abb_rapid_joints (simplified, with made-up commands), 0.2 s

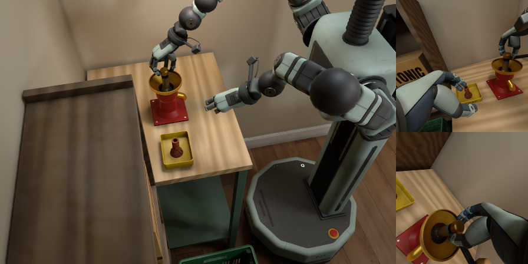R joints 149 12 10 106 12 -6 -11, 567 -210 1004, 1 0 -100, 100 5 1, 31, tips 13 17 105, 20 61 105, 5 61 105, -9 34 55. L joints 136 19 65 135 54 24 49, 432 -10 1024, 14 -55 -82, -97 -23 -1, 42, tips 13 -12 104, 20 -66 105, 5 -66 105, -9 -34 55. Torso joints 700. Base. Camera 623 716 1833, -11 -61 -78, -98 20 -2
T_ROB_R: MoveAbsJ [149.2,12.4,9.7,105.8,11.8,-6.2,-11.4], v10, fine, tool0;
T_ROB_R: g_MoveTo 31.3;
T_ROB_R: Set_thumb [12.6,17.5,104.5];
T_ROB_R: Set_index [19.8,61.3,105.3];
T_ROB_R: Set_middle [5.1,61.4,105.2];
T_ROB_R: Set_ring [-8.6,34.2,55.1];
T_ROB_L: MoveAbsJ [136.4,19.4,65.4,134.7,54.4,23.7,48.8], v10, fine, tool0;
T_ROB_L: g_MoveTo 41.9;
T_ROB_L: Set_thumb [12.9,-11.8,104.5];
T_ROB_L: Set_index [20.4,-66.3,105.4];
T_ROB_L: Set_middle [5.1,-66.3,105.3];
T_ROB_L: Set_ring [-8.5,-33.9,55.4];
Set_torso [699.8];
Set_base [0.0,0.0,0.0];

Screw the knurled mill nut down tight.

T_ROB_R: MoveAbsJ [148.4,17.5,6.9,103.2,1.5,-11.5,-29.3], v150, fine, tool0;
T_ROB_R: g_MoveTo 22.4;
T_ROB_R: Set_thumb [12.6,21.8,104.5];
T_ROB_R: Set_index [19.8,57.1,105.4];
T_ROB_R: Set_middle [5.1,57.1,105.1];
T_ROB_R: Set_ring [-8.6,34.1,54.7];
T_ROB_L: Set_thumb [13.0,-11.7,104.5];
T_ROB_L: Set_index [20.3,-66.3,105.4];
T_ROB_L: Set_middle [5.1,-66.4,105.3];
T_ROB_L: Set_ring [-8.5,-33.9,55.5];
Set_base [-0.1,-0.1,0.0];
